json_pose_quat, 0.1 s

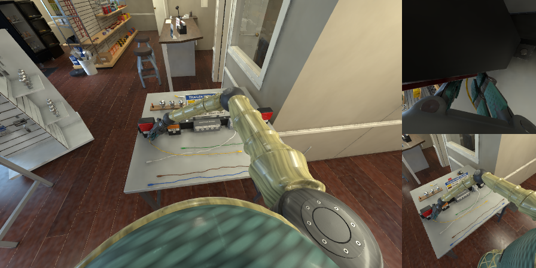R 917 12 55, 22 68 -70, -21 -66 -72, 22. Base. Camera 123 -34 843, 61 -29 -74, -43 -90 0
{"arm": {"position": [0.917, 0.012, 0.055], "rotation": [0.385, -0.910, 0.141, -0.064], "gripper": 0.022}, "base": [0.000, 0.000, 0.000]}

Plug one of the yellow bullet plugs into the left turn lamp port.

{"arm": {"position": [0.895, -0.013, 0.074], "rotation": [0.374, -0.910, 0.169, -0.062], "gripper": 0.027}}
